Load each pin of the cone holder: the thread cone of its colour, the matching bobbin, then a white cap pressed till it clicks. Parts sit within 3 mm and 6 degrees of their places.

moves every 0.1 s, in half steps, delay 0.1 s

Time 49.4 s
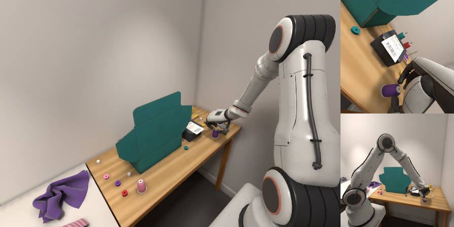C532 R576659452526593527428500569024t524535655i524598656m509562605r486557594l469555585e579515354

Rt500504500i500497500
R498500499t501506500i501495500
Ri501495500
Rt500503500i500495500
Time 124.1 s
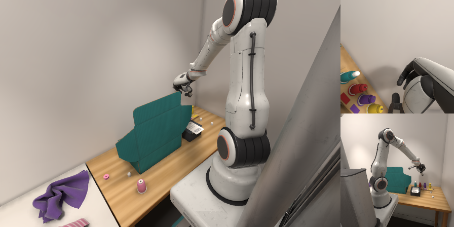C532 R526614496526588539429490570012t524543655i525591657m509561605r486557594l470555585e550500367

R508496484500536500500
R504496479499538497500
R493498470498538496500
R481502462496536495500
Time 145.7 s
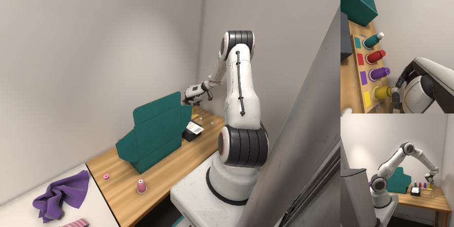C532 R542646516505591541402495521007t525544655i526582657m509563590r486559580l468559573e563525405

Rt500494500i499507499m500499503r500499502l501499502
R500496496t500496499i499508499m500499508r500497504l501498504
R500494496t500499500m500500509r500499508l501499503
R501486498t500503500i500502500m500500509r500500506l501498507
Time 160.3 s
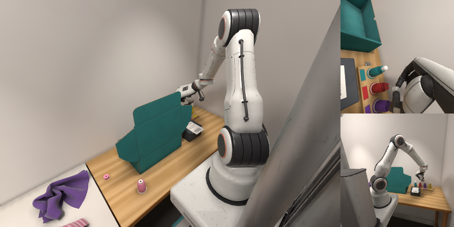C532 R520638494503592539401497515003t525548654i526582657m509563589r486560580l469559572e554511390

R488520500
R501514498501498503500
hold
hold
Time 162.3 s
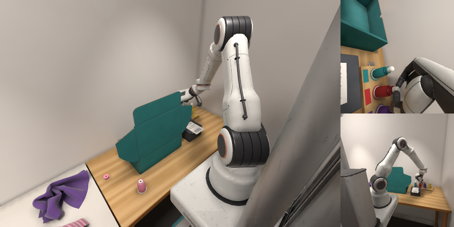C532 R518646494502592540401496513003t525549654i526582656m509564589r485561580l469560572e553515395

R500528500
R500532500500500500500
R501532498
hold
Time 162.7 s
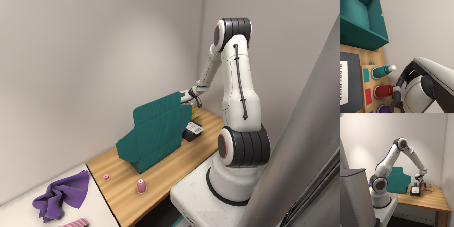C532 R518648495501591541401496513003t524549652i526581655m509564589r485561580l469559572e553516396

hold
R501512498
R502502497
R500496496
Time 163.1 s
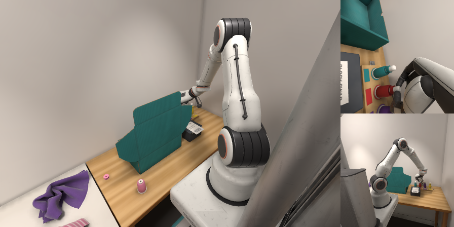C532 R518648494502591540401496513003t523549653i526581655m509564589r485561580l469559572e553516396

R502494497
R501494498
hold
hold
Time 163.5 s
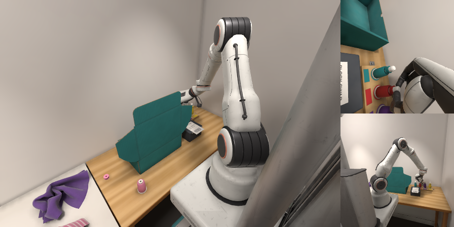C532 R518647494502592540401496513003t524549654i526582656m509564589r485561580l469559572e553515395

hold
R501494498
hold
hold
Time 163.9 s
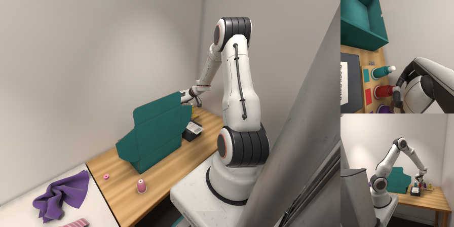C532 R518647494502591540401496513003t524549654i526582656m509564589r485561580l469559572e553515395

R501496498t501512495i502487494r500500499
R501498498t500504498i501495498
Rt500499500i500501500r500500501
Rt500499500r500500501
Rt500499500i500502500
R501498498t500498500
R499496497t500494500i499506499m500499502r500499502l500499502
R499494497t499489500i498513499m500499508
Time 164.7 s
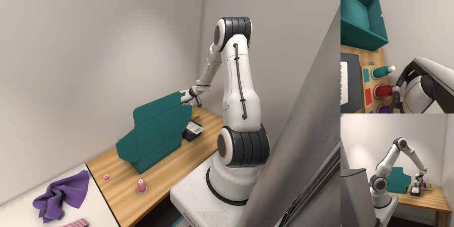C532 R518647494502591541401496513007t524547654i525585657m509564589r486561580l469559572e553515395

R500488496t499486502i498516499m500497511r500497509l501497507
R502480497t495486510i497515508m500498510l501499504
R502464497t497492507i498509509m500500507r500499504l501498507
R500448496t497497504m500501504r500500503l501499506
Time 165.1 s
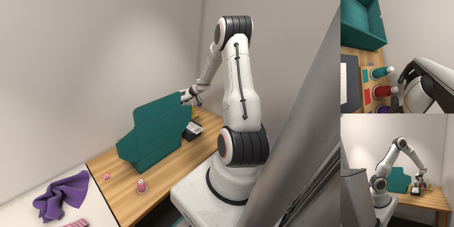C532 R518644494502591540401496513032t521529661i522604662m509561601r486557589l469557578e554513393

R502432489t499499501m500501503r500500503l501498504
R504420482r500500503l501500502
R508416472t500499501r500500503
R511422464t502499501
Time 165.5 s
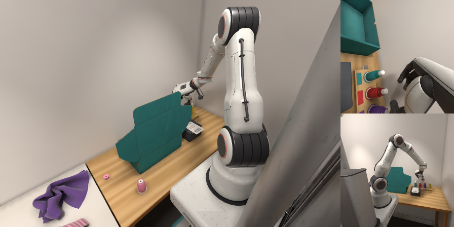C532 R518631492502591541401496513036t520528663i522606665m509562605r486557592l470555584e554508385

R510438461t502500500
R510456461
R509478470
R507492481
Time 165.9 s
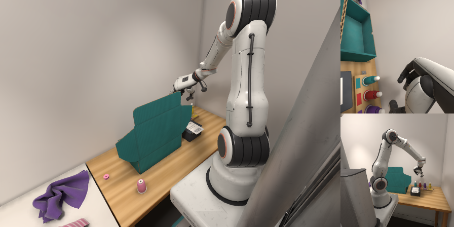C532 R521616484502591541401496513036t521527663i522606665m509562605r486557594l470556584e555501371

R502500489
R500500496
hold
hold
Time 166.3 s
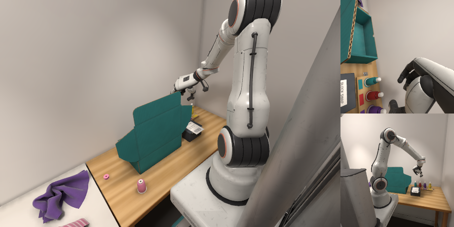C532 R521616482502591541401496513036t521527663i522606665m509562605r486557594l470556584e555501370

hold
hold
hold
hold
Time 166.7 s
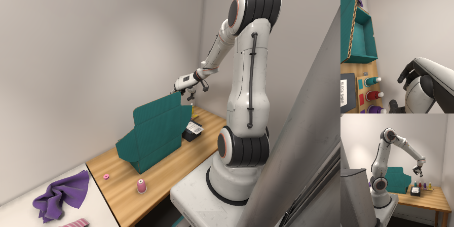C532 R521616482502591540401496513036t521527663i522606665m509562605r486557594l470556584e555501370

hold
hold
hold
hold
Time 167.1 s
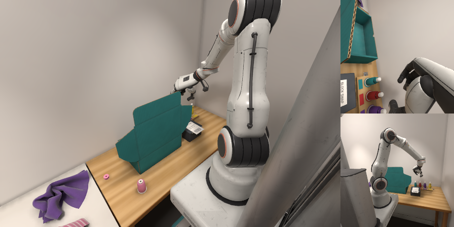C532 R521616482502591540401496513036t521527663i522606665m509562605r486557594l470556584e555501370

done
